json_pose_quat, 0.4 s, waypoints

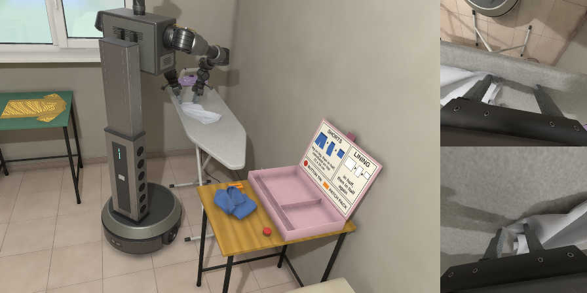R 491 -103 95, -17 17 -97, -71 -71 0, 41. L 449 2 95, 21 -23 -95, 71 70 -1, 88. Base. Camera -1337 -1155 1049, 78 35 -53, 46 -88 9
{"right": {"position": [0.491, -0.103, 0.095], "rotation": [0.046, -0.917, 0.380, 0.111], "gripper": 0.041}, "left": {"position": [0.449, 0.002, 0.095], "rotation": [0.142, 0.379, 0.912, -0.066], "gripper": 0.088}, "base": [0.000, 0.000, 0.000]}

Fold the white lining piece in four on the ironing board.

{"right": {"position": [0.491, -0.103, 0.094], "rotation": [0.047, -0.917, 0.382, 0.109]}, "left": {"position": [0.446, -0.008, 0.104], "rotation": [0.101, 0.382, 0.918, -0.041], "gripper": 0.057}, "base": [0.000, 0.000, 0.001]}
